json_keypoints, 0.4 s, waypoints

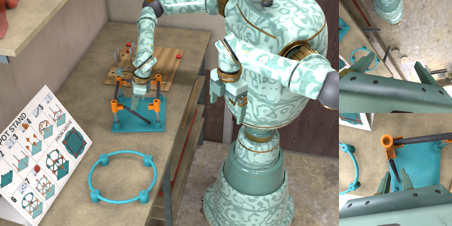R 487 -184 120, 28 -8 -96, -26 -96 0, 28. L 313 253 379, 0 0 -100, -23 97 0, 110. Base. Camera 807 1109 1228, -26 -71 -66, -93 37 -4
{"right": {"points": [453.8, -174.8, 235.1, 493.7, -160.6, 120.3, 481.1, -206.9, 120.2]}, "left": {"points": [312.6, 253.3, 499.1, 298.2, 316.6, 379.0, 328.0, 190.0, 379.2]}, "base": [0.0, 0.0, 0.000]}

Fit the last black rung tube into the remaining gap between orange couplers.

{"right": {"points": [459.3, -172.6, 195.4, 499.3, -158.1, 80.7, 487.2, -204.6, 80.7]}, "left": {"points": [312.2, 252.7, 499.2, 297.7, 315.9, 379.1, 327.6, 189.4, 379.2]}, "base": [-0.1, 0.0, 0.000]}
